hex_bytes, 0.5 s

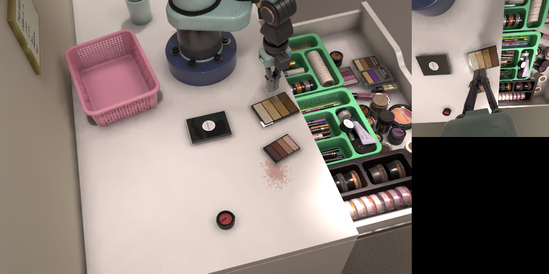R 82 704 638, 0 100 6, 91 -2 42, 0. Camera 799, -6 81 59, 100 8 0

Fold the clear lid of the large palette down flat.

7F5997A6083776B802FFF
